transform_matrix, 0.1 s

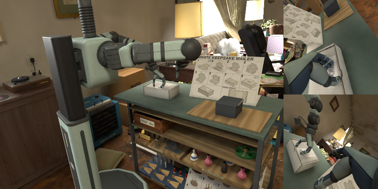R 541 -94 940, 18 42 -89, 67 61 42, 81, tips 12 -11 103, 18 89 104, 4 90 105, -11 90 102. L 546 107 806, -21 13 -97, -68 69 24, 38, tips 13 -13 104, 18 -64 105, 3 -63 105, -10 -65 102. Base. Camera -369 -1006 1283, 53 77 -35, 80 -59 -9
right matrix: -0.716 0.674 0.184 0.541 0.678 0.607 0.415 -0.094 0.168 0.422 -0.891 0.940; gripper: 0.081; thumb: 0.012 -0.011 0.103; index: 0.018 0.089 0.104; middle: 0.004 0.090 0.105; ring: -0.011 0.090 0.102
left matrix: -0.699 -0.682 -0.215 0.546 -0.712 0.690 0.127 0.107 0.061 0.242 -0.968 0.806; gripper: 0.038; thumb: 0.013 -0.013 0.104; index: 0.018 -0.064 0.105; middle: 0.003 -0.063 0.105; ring: -0.010 -0.065 0.102
base: 0.000 0.000 0.000

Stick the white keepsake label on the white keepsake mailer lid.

right matrix: -0.716 0.674 0.184 0.541 0.678 0.607 0.415 -0.094 0.168 0.422 -0.891 0.939; ring: -0.011 0.089 0.102
left matrix: -0.702 -0.678 -0.218 0.544 -0.709 0.692 0.132 0.110 0.061 0.247 -0.967 0.825; gripper: 0.041; thumb: 0.013 -0.013 0.105; index: 0.018 -0.066 0.105; middle: 0.003 -0.066 0.106
